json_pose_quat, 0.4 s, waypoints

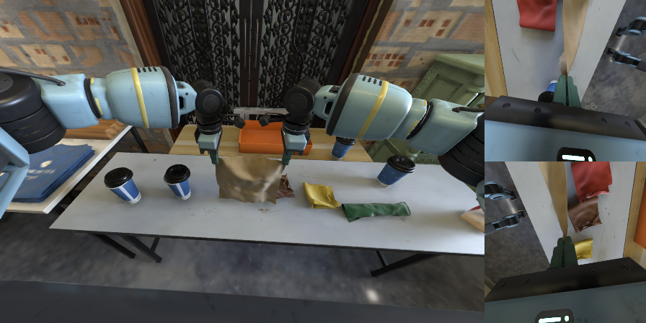R 544 -117 259, 0 1 -100, 100 -1 0, 2. L 542 115 253, 0 1 -100, -100 1 0, 2. Base. Head 3 45. Camera 161 5 630, 71 4 -71, 5 -100 0
{"right": {"position": [0.544, -0.117, 0.259], "rotation": [0.003, -0.709, -0.705, -0.001], "gripper": 0.002}, "left": {"position": [0.542, 0.115, 0.253], "rotation": [0.002, -0.704, 0.710, 0.003], "gripper": 0.002}, "base": [0.000, 0.000, 0.000], "head": [0.054, 0.786]}

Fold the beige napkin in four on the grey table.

{"right": {"position": [0.496, -0.117, 0.206], "gripper": 0.005}, "left": {"position": [0.492, 0.117, 0.201], "rotation": [0.004, -0.704, 0.710, 0.001], "gripper": 0.000}, "base": [0.000, 0.000, -0.001]}
